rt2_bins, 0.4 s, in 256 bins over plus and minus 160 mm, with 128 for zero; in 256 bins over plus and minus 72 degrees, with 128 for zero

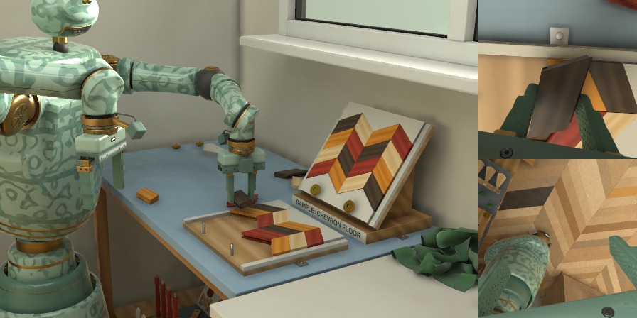R 417 -382 215, 0 0 -100, 0 -100 0, 110. L 564 47 71, -1 0 -100, 81 58 -1, 43. Base. Camera 983 -1420 628, -27 92 -29, 96 28 0

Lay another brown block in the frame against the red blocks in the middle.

0 128 128 128 128 128 128 0 142 80 120 128 128 96 186 128 128 128
